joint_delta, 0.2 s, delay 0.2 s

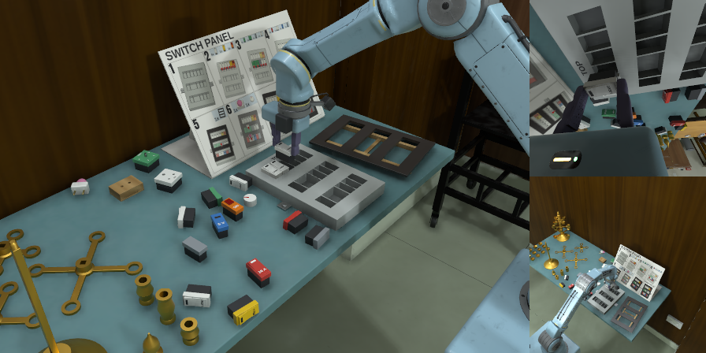R joints 5 45 13 83 -28 63 -97, 650 26 904, -1 0 -100, -100 0 1, 43. Torso joints 484. Camera 52 750 1475, 57 -60 -57, -73 -69 0

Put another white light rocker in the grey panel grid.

R498505497509501480511489
